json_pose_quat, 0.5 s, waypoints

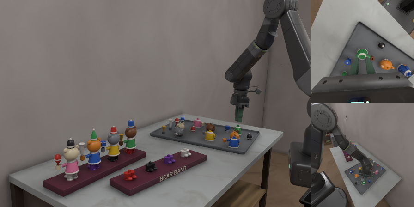R 404 -299 82, 0 0 -100, -49 87 0, 20. Base. Camera 254 1192 458, 37 -91 -21, -93 -38 2
{"arm": {"position": [0.404, -0.299, 0.082], "rotation": [0.002, -0.255, 0.967, -0.001], "gripper": 0.020}, "base": [0.000, 0.000, 0.000]}

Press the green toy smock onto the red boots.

{"arm": {"position": [0.404, -0.299, 0.076]}}
